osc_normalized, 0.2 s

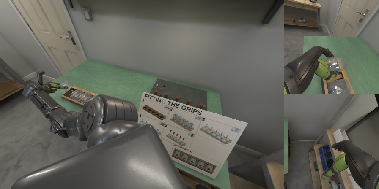R 504 -189 506, 0 0 -100, 100 0 0, 96, tips 15 -12 123, 21 106 124, 4 106 125, -13 107 122, -28 104 102. L -241 818 115, 60 45 -66, 66 -74 10, 52, tips 15 -13 124, 24 -78 126, 6 -82 125, -10 -43 56, -22 -41 51. Base. Head 66 46. Camera 51 75 615, 28 63 -72, 91 -41 0

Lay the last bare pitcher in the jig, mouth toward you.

[0.000, 0.000, 0.000, 0.000, 0.000, 0.000, -1.00, 0.000, 0.000, 0.000, 0.000, 0.000, 0.000, 0.000, 0.000, 0.000, 0.000, 0.000, 0.000, 0.000, 0.000, 0.000, -0.011, 0.001, -0.057, -0.002, 0.000, 0.008, 0.23, 0.000, 0.000, 0.000, 0.000, 0.000, 0.000, 0.000, 0.000, 0.000, 0.000, 0.000, 0.000, 0.000, 0.000, 0.000, 0.000, 0.000, 0.000, 0.000, 0.000]
